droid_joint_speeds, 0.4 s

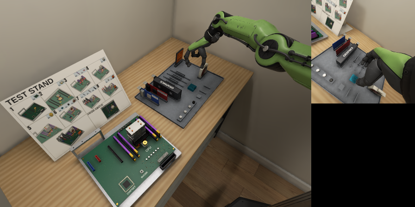R joints -65 72 8 62 133, -16 -799 170, 4 25 -97, 47 -86 -20, 49, tips 15 15 125, 24 78 125, 6 79 125, -10 40 66. Torso joints 774. Base. Camera 500 -301 730, -32 -54 -78, -86 51 0

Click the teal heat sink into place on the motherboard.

[0.00, -0.11, 0.59, -0.84, -0.03, 0.50, 0.000, 0.000, 0.000, 0.000, 0.000, 0.000, 0.000, 0.000, 0.000, 0.000, 0.000, 0.000, 0.002, 0.000, 0.000, 0.000]
